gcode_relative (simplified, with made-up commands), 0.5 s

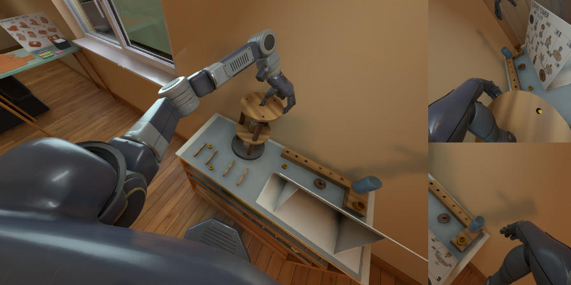R 392 -572 300, 0 0 -100, 100 0 0, 96, tips 15 -12 123, 21 106 124, 4 106 125, -13 107 122, -28 104 102. L 614 -23 328, 2 1 -100, -6 100 1, 73, tips 15 1 125, 24 -87 125, 7 -87 125, -10 -42 56, -22 -42 51. Base. Head 23 55. Camera 101 26 724, 53 23 -82, 39 -92 0

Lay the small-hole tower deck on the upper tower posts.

T2 G91 G1 X0.0 Y0.4 Z-10.3 A0.4 B0.3 C0.0 S58.2
